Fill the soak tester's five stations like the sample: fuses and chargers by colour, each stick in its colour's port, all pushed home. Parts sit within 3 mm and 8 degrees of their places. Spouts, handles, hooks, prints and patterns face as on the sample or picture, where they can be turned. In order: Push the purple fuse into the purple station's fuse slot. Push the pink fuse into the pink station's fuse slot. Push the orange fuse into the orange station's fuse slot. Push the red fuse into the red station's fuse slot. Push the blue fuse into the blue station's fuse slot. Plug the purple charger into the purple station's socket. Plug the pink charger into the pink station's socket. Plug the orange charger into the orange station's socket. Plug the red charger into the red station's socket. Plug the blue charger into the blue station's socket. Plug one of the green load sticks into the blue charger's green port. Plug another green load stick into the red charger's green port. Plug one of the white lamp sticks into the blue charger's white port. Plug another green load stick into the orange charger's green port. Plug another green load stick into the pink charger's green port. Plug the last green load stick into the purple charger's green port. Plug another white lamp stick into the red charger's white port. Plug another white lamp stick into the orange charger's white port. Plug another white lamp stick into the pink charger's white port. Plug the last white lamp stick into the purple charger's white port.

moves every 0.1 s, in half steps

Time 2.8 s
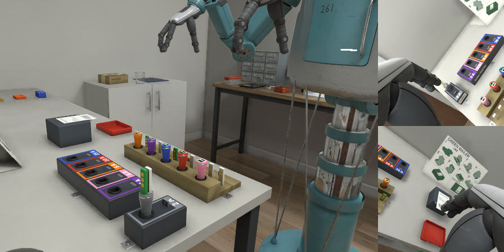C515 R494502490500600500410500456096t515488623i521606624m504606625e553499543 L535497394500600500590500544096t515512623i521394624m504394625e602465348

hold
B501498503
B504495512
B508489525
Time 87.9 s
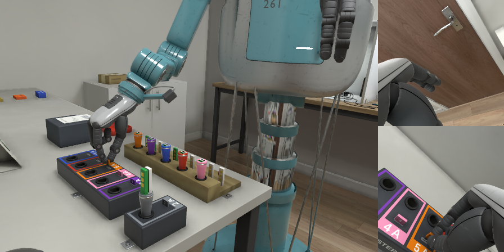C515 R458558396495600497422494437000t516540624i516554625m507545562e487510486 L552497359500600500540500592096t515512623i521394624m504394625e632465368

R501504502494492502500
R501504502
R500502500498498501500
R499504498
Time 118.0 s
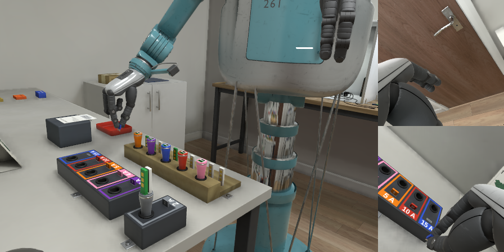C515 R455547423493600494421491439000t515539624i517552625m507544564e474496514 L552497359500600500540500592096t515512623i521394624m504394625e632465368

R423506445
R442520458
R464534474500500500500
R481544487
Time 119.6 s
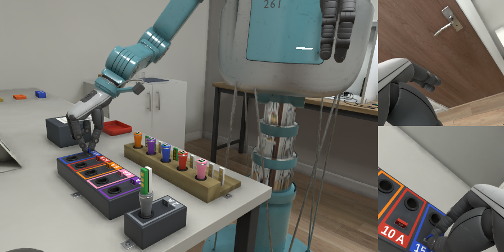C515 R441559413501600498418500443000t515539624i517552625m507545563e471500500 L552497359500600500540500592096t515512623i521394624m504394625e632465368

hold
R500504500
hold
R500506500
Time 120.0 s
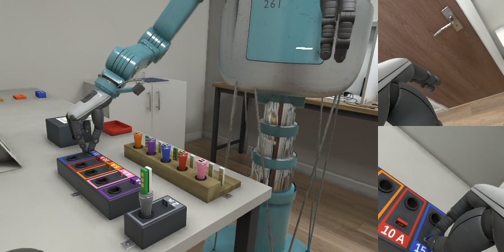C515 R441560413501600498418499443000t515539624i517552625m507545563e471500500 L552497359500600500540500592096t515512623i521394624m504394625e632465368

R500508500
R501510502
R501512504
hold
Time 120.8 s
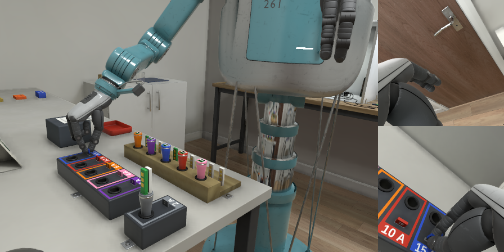C515 R441560413500600498418499443000t515539624i516552625m507545563e472500500 L552497359500600500540500592096t515512623i521394624m504394625e632465368

R502514503t505530485i507468481
R502518503t505531485
R504520505
R505524506t505530485i507468481m500500499
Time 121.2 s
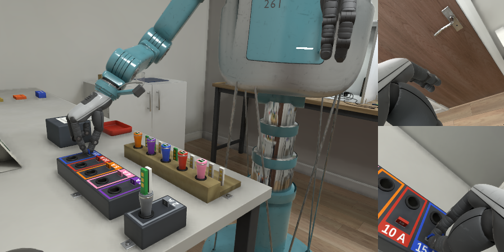C515 R441561413500600497418499443000t515540623i517552625m507545564e472501500 L552497359500600500540500592096t515512623i521394624m504394625e632465368

R505526506
R505528506t505531484i507469481
hold
hold
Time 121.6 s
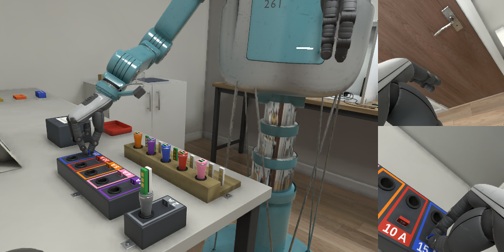C515 R441561413500600497418498443000t514540623i517552625m507545563e472501500 L552497359500600500540500592096t515512623i521394624m504394625e632465368

R504514505t504524489i505476487
R502502503t501508497i501491497
R501494502t500499500i500500499
R501486502t500498500i500501500
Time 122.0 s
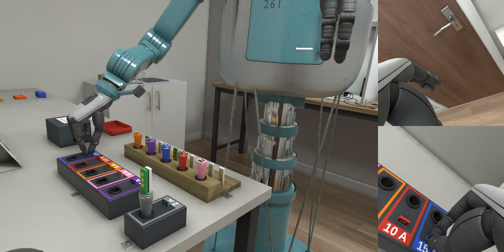C515 R441561413501600498418500443000t514539624i516554626m507545563e472501500 L551498359500600500540500592096t515512623i521394624m504394625e632465368

R500480500t500498500
R500480500t500498500i500501500
R500488500i499504500m500500502
R500496500t500498501
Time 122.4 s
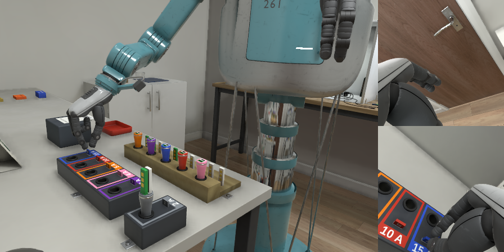C515 R441557413501600498418499443000t514537624i516555625m507545563e471500501 L552497359500600500540500592096t515512623i521394624m504394625e632465368

Rt501498500i500504500m500499507
Rt501498500i500502500m500499504
Rt501499500m500498505
Rt500504500i500496500m500500506
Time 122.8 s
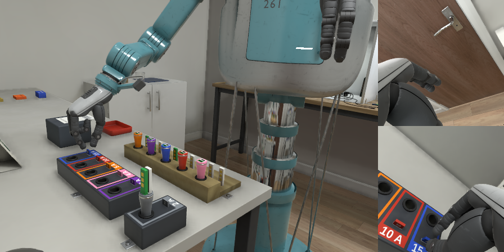C515 R441557413501600498418500443001t515535624i516559625m507543569e471500501 L552497359500600500540500592096t515512623i521394624m504394625e632465368

hold
Ri500495500
Rt500503500i500495500
Rt500503501
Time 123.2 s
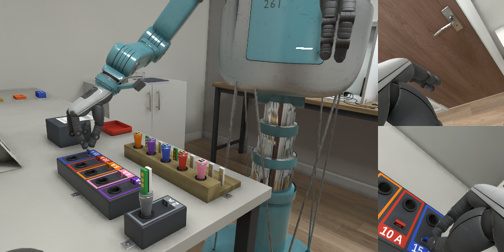C515 R441557413501600498418500443000t515539624i516554626m507544574e471500501 L552497359500600500540500592096t515512623i521394624m504394625e632465368

Ri500497499
R500502500t500502500i500497499
R500506500t501505498i501493498m500500499
R501510502i501494498m500500497
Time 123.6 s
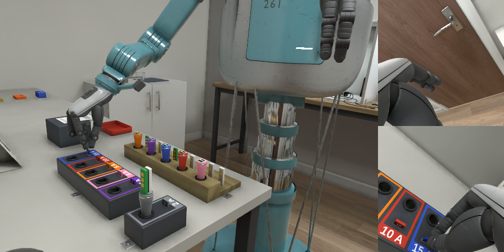C515 R441558413501600498418500443000t515540625i516552626m507544574e471500501 L552497359500600500540500592096t515512623i521394624m504394625e632465368

R501510502e497496500
R502512503m500500497
R502514503t500504499i500500501m500500499
R504518502t500504499m500500501
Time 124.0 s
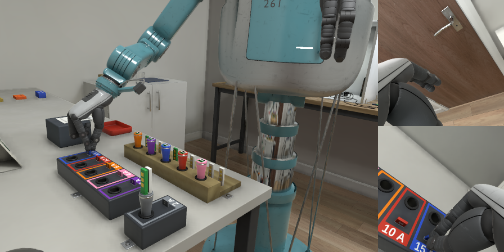C515 R442559413500600498418499443000t515538625i517549625m507544571e471499501 L552497359500600500540500592096t515512623i521394624m504394625e632465368

R504524505t500505499i501500500
R504524505t501506498i501497499m499500500
R505522506t501508498i501493498m500500498
Rt501509497i501491497m500500497
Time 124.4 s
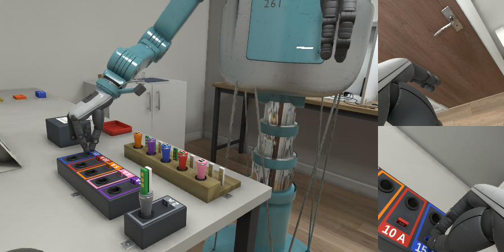C515 R441560413500600497418498443000t515539625i517551625m506544571e472500500 L552497359500600500540500592096t515512623i521394624m504394625e632465368

Ri501491497
Rm500500498
R505520506t501507498i501493497m500500499
R504512505t500502499i500498499m500500501
R501506502t500499500i500501500m500500501
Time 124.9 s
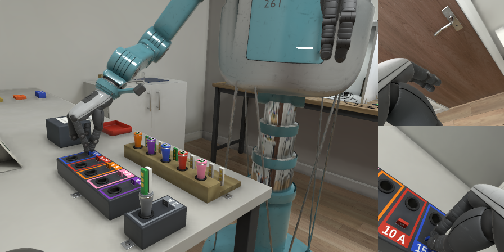C515 R441560413500600497418498443000t514539625i517549625m506544568e471500500 L552497359500600500540500592096t515512623i521394624m504394625e632465368

R500502500t500499500i500503501
R500500500t501499500i500504501
R501500502t501498500i500504501
R501498502t501495500i499510501m500500501
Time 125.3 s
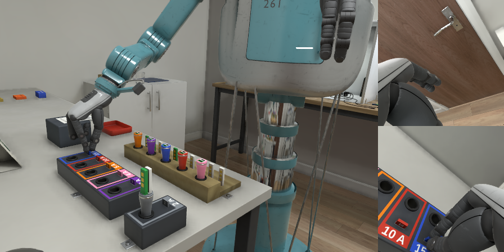C515 R441559413501600498418499443000t514537625i517550625m506544569e471500500 L552497359500600500540500592096t515512623i521394624m504394625e632465368

R501490502t500493500i497516500m500500503
R501478502t500496499i497518498m500500504
R506464501500494500500t500498500i498508498
R514456502502490499500i500501500m500500502
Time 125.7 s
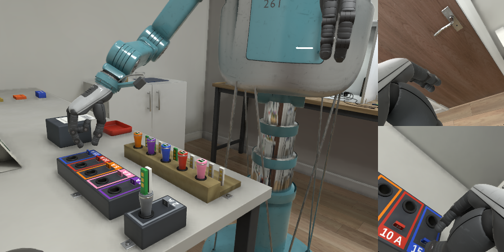C515 R442555413501600498418500442008t515531624i515566625m506544573e470498501 L552497359500600500540500592096t515512623i521394624m504394625e632465368

R531458505503488500500i500497501
R549468509501486502500i500497500
R547482510501486502500i500498500
R537492507501486502500
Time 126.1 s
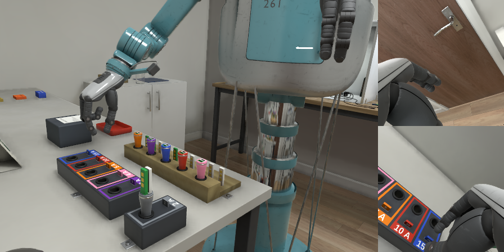C515 R450548415500600499424499435007t515531625i515563625m506544574e469496505 L552497359500600500540500592096t515512623i521394624m504394625e632465368

R520500503
R506500501502496499500
R500500500
hold
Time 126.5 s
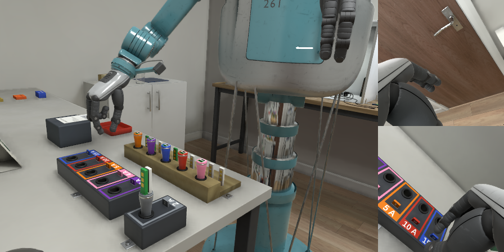C515 R453548415500600500427500431007t515531625i515563626m506544574e468496506 L552497359500600500540500592096t515512623i521394624m504394625e632465368

hold
Rt500499500i500502500m500500501
Rt500490501i500513502m499501509
Rt500475502i503527502m498514535
Rt500464499i506534499m497543547
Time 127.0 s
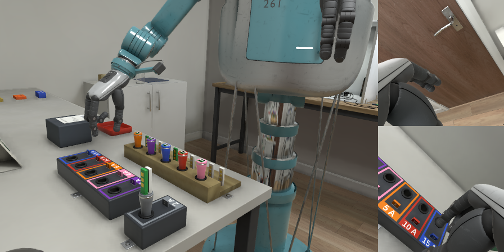C515 R453548415500600500427500431036t515514627i517583628m505549599e468496506 L552497359500600500540500592096t515512623i521394624m504394625e632465368

Rt501468497i505527497m499557538
Rt501480496i506517496m502542515
Ri504508498m503523501
Rm502511499
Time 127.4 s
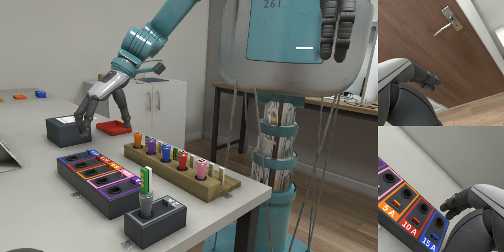C515 R453548415500600500427500431096t516489623i523605624m506601625e468496506 L552497359500600500540500592096t515512623i521394624m504394625e632465368

hold
hold
R503496500500490500500t500508501i500494501m500496500
R508492501500480500500t500514501i500488501m500490500
